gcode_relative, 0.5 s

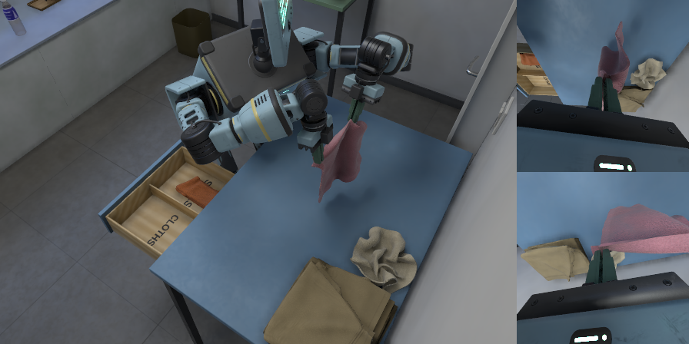R 540 -86 1098, 19 7 -98, -36 93 0, 2. L 477 103 1101, 12 -30 -95, 98 20 6, 5. Base. Camera 1080 -635 1962, -53 34 -77, 56 83 -3

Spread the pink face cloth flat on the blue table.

T1 G91 G1 X68.1 Y14.9 Z-1.2 A1.4 B-4.2 C0.1 S0.7
T2 G91 G1 X66.7 Y11.5 Z-0.8 A1.3 B-2.2 C0.1 S0.0
